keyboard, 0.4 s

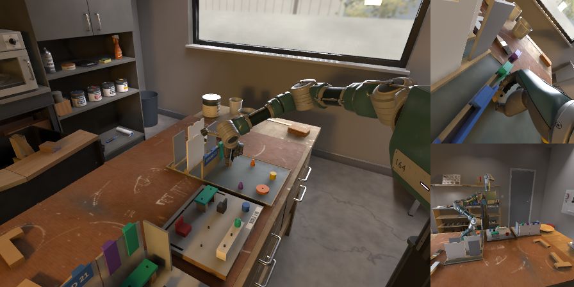R 76 624 966, -1 100 0, 31 0 95, 26, tips 15 26 125, 24 67 126, 6 66 126, -10 40 66, -21 39 60. Base. Camera 656, 1 49 87, 100 -2 0

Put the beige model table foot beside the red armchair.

> x18 thumb 1 12 -3 index -1 -5 -2 middle 0 -6 -2 ring 0 0 -4 little 0 0 -2
